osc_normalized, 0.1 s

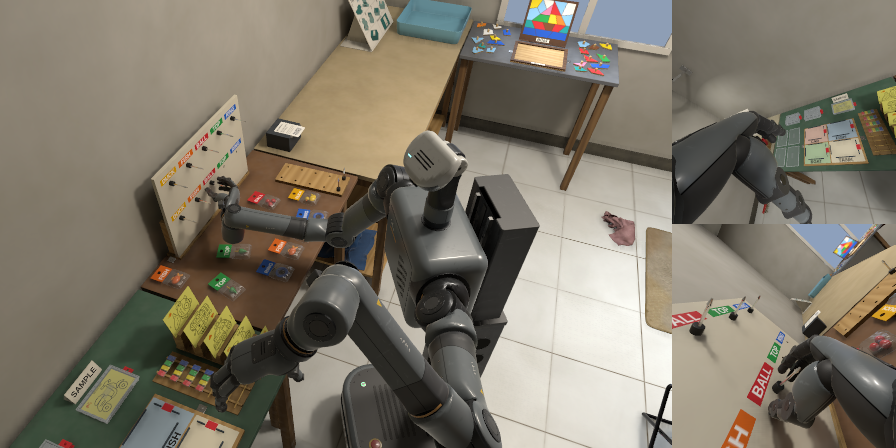R 624 -593 931, 70 -71 -1, -71 -70 0, 40, tips 16 19 123, 26 76 125, 6 74 124, -15 72 121. L 467 387 1355, 0 0 -100, -100 0 0, 96, tips 17 13 122, 29 -106 123, 6 -107 125, -18 -107 121. Base. Camera 415 777 2098, -11 -69 -71, -99 15 1

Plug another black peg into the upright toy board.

[-0.007, -0.004, 0.000, 0.000, 0.000, 0.000, 0.03, 0.007, -0.005, 0.000, 0.000, 0.000, 0.000, 0.000, -0.005, 0.006, 0.000, 0.000, 0.000, 0.000, 0.000, 0.000, 0.000, 0.000, 0.000, -1.00, 0.000, 0.000, 0.000, 0.000, 0.000, 0.000, 0.000, 0.000, 0.000, 0.000, 0.000, 0.000, -0.001, 0.000, -0.002]
